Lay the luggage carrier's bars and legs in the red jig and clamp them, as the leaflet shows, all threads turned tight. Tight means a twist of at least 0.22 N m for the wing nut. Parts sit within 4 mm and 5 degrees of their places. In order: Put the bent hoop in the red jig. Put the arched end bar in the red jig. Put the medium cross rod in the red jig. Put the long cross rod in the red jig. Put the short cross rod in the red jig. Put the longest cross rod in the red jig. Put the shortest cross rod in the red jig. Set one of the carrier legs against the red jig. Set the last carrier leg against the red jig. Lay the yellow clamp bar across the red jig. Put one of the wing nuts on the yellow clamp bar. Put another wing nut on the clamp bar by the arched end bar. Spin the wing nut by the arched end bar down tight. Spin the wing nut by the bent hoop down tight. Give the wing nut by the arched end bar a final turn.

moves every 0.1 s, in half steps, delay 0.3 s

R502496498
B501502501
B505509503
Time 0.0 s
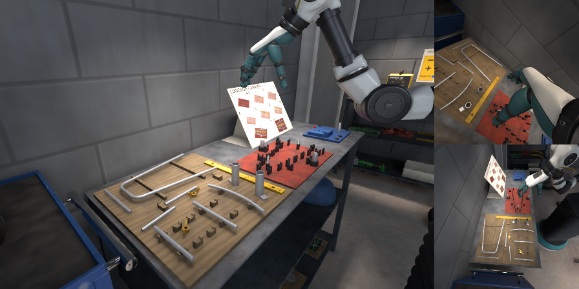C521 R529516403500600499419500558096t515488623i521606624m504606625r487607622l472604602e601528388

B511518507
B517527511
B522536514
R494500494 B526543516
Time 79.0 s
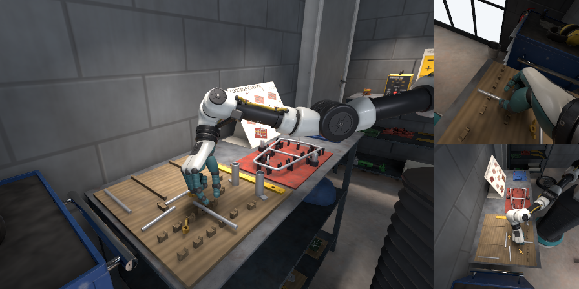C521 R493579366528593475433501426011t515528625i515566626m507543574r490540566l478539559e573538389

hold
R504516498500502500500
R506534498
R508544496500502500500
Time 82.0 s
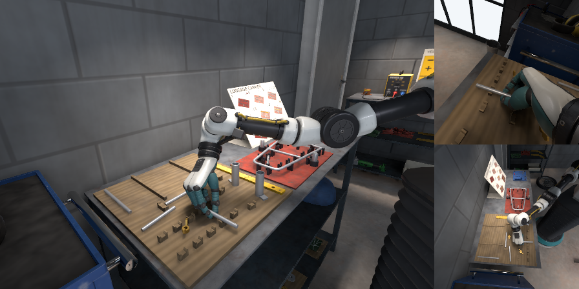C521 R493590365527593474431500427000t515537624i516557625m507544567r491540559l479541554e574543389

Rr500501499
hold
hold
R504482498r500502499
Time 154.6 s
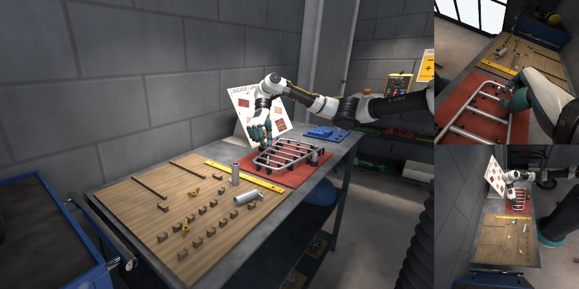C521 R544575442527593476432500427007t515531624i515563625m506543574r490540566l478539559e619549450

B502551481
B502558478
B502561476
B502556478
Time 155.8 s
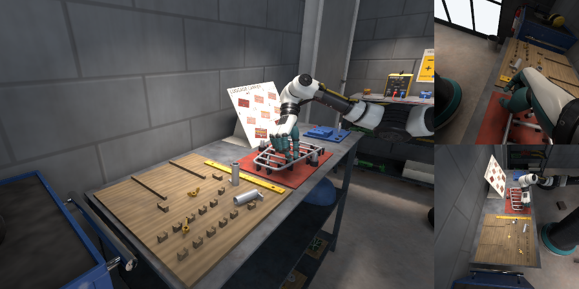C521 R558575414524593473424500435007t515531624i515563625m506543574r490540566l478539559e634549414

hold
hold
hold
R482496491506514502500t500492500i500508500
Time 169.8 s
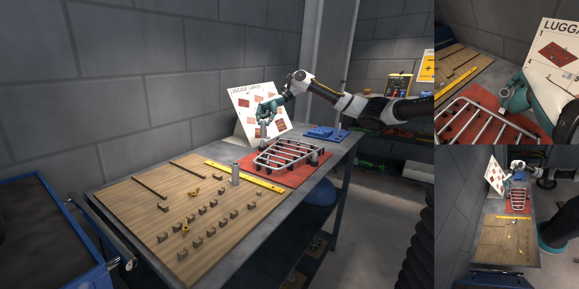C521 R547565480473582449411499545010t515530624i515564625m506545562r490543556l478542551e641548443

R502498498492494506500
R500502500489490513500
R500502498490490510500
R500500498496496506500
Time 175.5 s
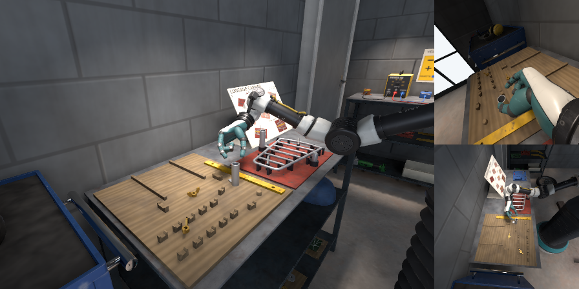C521 R510572411510558419401500488024t515519624i515574625m506544574r490540566l479539560e597558413

R503524488
R504512492
hold
hold
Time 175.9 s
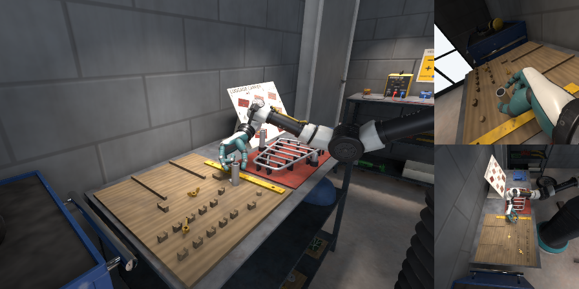C521 R511581408510557419401500488024t515519624i515574625m506544574r490540566l479539560e599563411

Rt500504500i499496500
hold
Rt500504500
Rt500503500i500495500
Rt500503500i500495500
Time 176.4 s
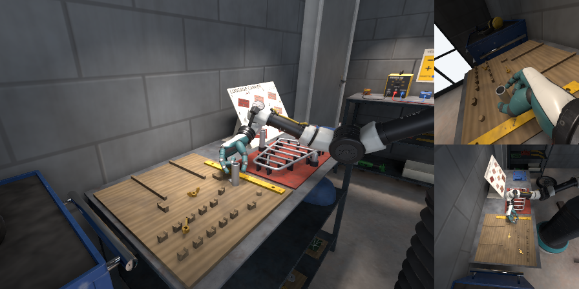C521 R511582407510557419401500488022t515521624i515572625m506544574r490540566l479539560e599564410

Rt500503500i500495500
Rt500503500i500495500
Rt500503500i500495500
Rt500503500i501495500
Rt500501500i500498499
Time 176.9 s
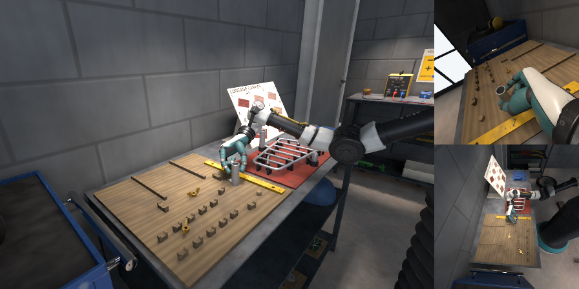C521 R511582407510558419401500488015t515525624i515567625m506544574r490540566l479539560e599564410

Rt501505499i501494498m500500499r500501498l500500499
Rt501509498i501490497m500500497r500500497l500500497
Rt501510498
Rm500500497r500500497
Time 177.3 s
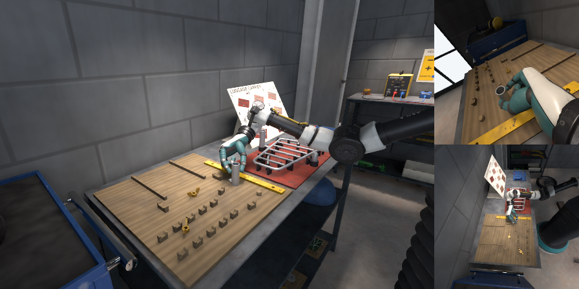C521 R511582407510558419401500488012t515526624i515564626m506544574r490540566l479539560e599564410

Rt501510498m500500497r500500497l501501498
Rm500500497l501501498
Rm500500497r500500497l501501498
Rm500500497l500500498
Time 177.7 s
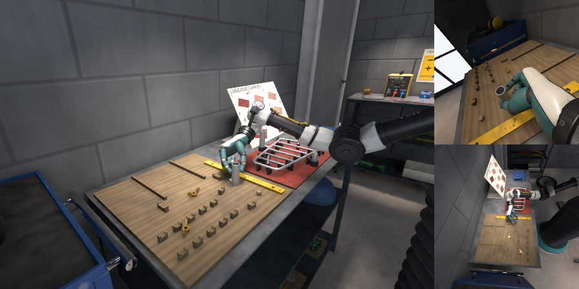C521 R511582407510558419401500488011t515527624i515562625m506544571r490540563l479539557e599564410

R502486496m500500497r500501497l500500498
R502470496
R502450498m500500497r500501498l500501498
R502436498
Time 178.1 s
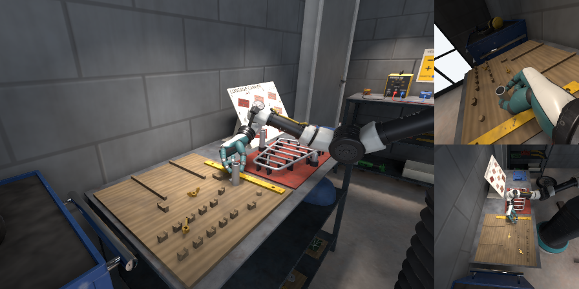C521 R511582407510557419401500488011t515527624i515562625m506544567r490540560l479540554e599564410

R502424498
R502414498m500501499r500501499l500501498
R500424498
R502456498
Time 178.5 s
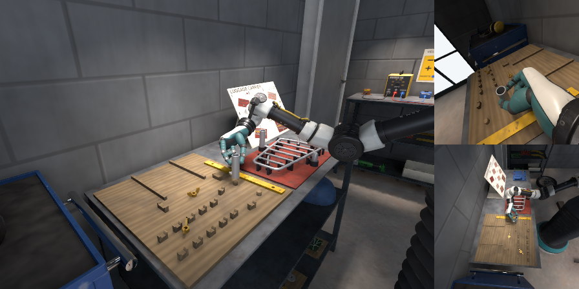C521 R511573407510558419401500488011t515527624i515563625m507544564r490541558l478541552e599562411

Rr499501499
hold
hold
hold
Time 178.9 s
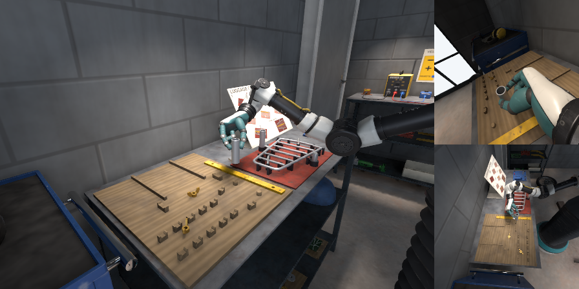C521 R511562407510558419401500488011t515527624i515563625m507545563r490542557l478542551e597559413

hold
B497495500
B492487500
B487479500
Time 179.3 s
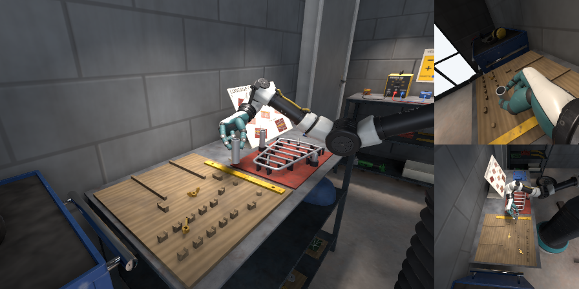C521 R511562407510557419401500488011t515527624i515563625m507545563r490542556l478542550e597559413

B483472500
B479465500
B477462500
B477462500
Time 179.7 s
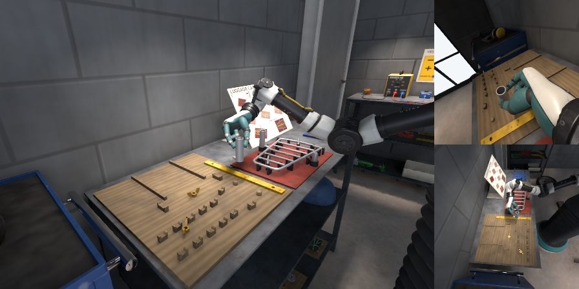C521 R515562412510558419401500488011t515527624i515563625m507545563r490542556l478542550e601559417

B478464500
R498496492500500500500 B481468500
B484474500
B490483500
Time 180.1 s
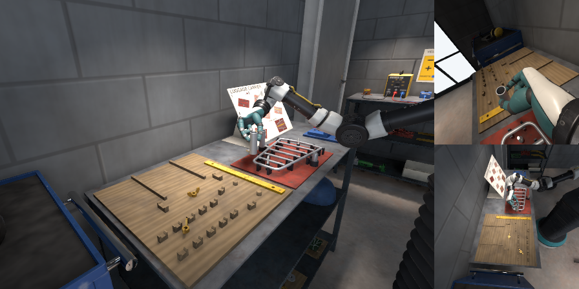C521 R528562426510557419401500488011t515527624i515563625m507545563r490542556l478542550e613559429

hold
hold
hold
hold
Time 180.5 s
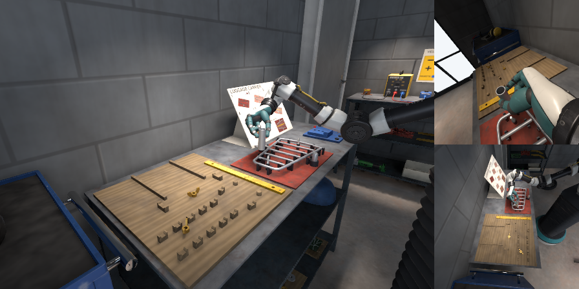C521 R536562433510557419401500488011t515527624i515563625m507545563r490542556l478542550e622559438

hold
hold
hold
R502496496
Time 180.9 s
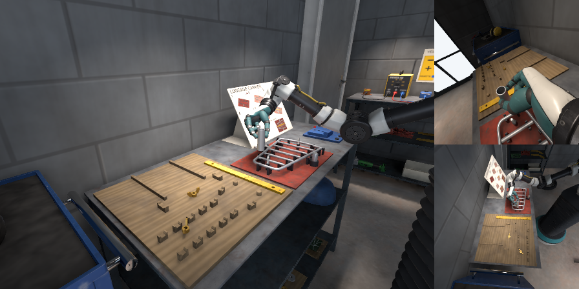C521 R535562432510557419401500488011t515527624i515563625m507545563r490542556l478542550e622559438

hold
hold
hold
hold
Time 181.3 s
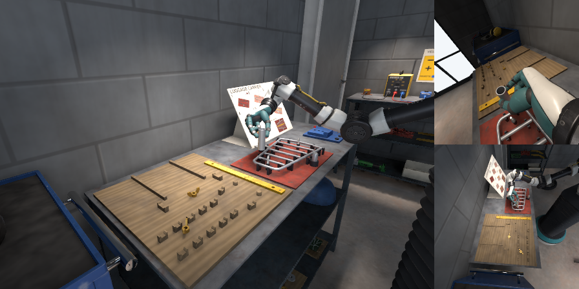C521 R535562433510557419401500488011t515527624i515563625m507545563r490542556l478542550e622559438

hold
hold
hold
hold
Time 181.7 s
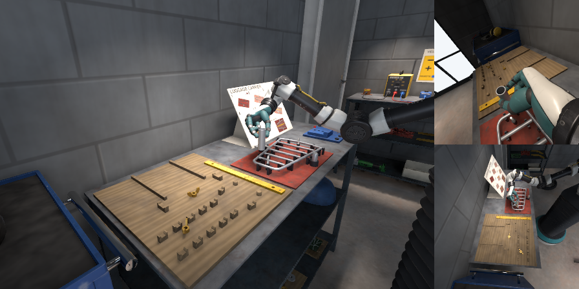C521 R535562433510557419401500488011t515527624i515563625m507545563r490542556l478542550e622559438

R542496502500496500500
R583498510500490500500
R611500515500488500500
R611500515500486500500
R609502513500486500500
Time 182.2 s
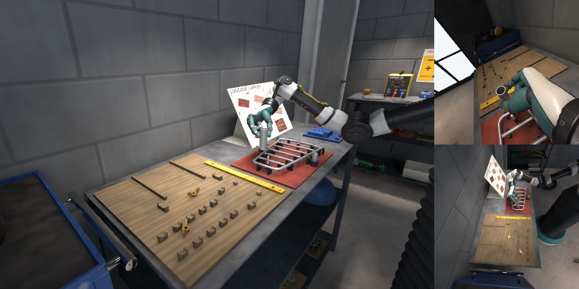C521 R537562433511557419401500487011t515528624i515563625m507545563r490542556l478542550e624560439

R609504513500486500500
R609506513498486500500
R609508515498486500500
R607510515500486500500
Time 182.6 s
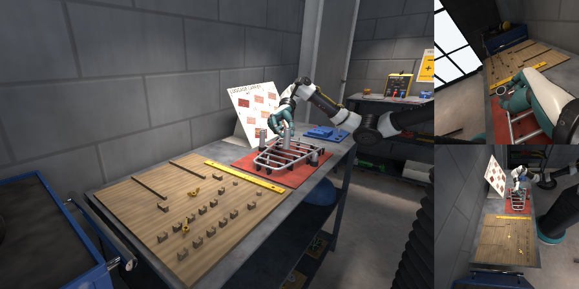C521 R561563437518558420402500478011t515528624i515563625m507545563r490542556l478542550e642566450

R597510513500488500500
R566506507
R532500502
R508496498500498500500
